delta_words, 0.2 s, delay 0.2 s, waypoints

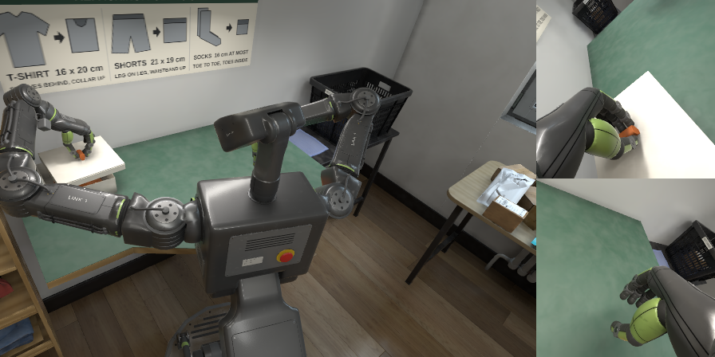R 67 696 994, 1 100 0, 1 0 100, 35, tips 15 22 125, 21 72 126, 4 72 125, -12 73 121, -27 74 110. L -480 687 888, 0 100 0, -77 1 -64, 10, tips 16 -33 125, 21 -58 125, 4 -58 125, -12 -73 121, -28 -75 109. Base. Camera 820, 10 61 78, 99 -16 0

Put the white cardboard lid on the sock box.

R right 0 tipaway 0 open 1t500501500i500500500m500500501r500500500l500500500 L left 23 down 5 near 10 tipaway 0 close 10t501483495i499509497m500507497l500500500 B500500500
